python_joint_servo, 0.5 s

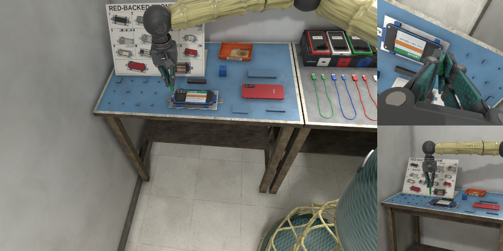R joints 91 21 91 82 91 91 -71, 829 31 964, 0 0 -100, 74 68 -1, 6. Torso joints 629. Base. Camera 271 425 1585, 46 -37 -81, -72 -69 -9
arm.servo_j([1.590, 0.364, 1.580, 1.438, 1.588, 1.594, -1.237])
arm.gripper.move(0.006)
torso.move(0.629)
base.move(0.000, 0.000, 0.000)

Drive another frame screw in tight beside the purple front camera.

arm.servo_j([1.580, 0.364, 1.597, 1.438, 1.580, 1.605, -2.270])
arm.gripper.move(0.000)
torso.move(0.632)
